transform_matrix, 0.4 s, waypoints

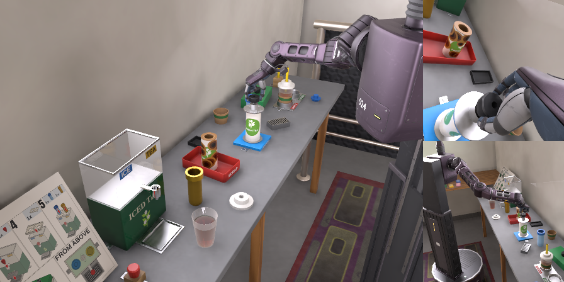R 187 -659 194, 0 0 -100, 100 -5 0, 21, tips 13 16 104, 13 62 105, 5 38 52, -8 36 47, -18 35 43. Base. Camera 587 699 845, -14 -85 -51, -98 18 -2
matrix: 0.054 0.999 -0.001 0.187 0.999 -0.054 0.001 -0.659 0.001 -0.001 -1.000 0.194; gripper: 0.021; thumb: 0.013 0.016 0.104; index: 0.013 0.062 0.105; middle: 0.005 0.038 0.052; ring: -0.008 0.036 0.047; little: -0.018 0.035 0.043
base: 0.000 0.000 0.000

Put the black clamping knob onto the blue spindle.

matrix: 0.466 0.885 -0.007 0.188 0.885 -0.466 0.003 -0.660 0.000 -0.008 -1.000 0.193; gripper: 0.006; thumb: 0.014 0.027 0.102; index: 0.014 0.050 0.103; middle: 0.005 0.037 0.053; ring: -0.008 0.035 0.047
base: 0.000 0.000 0.001
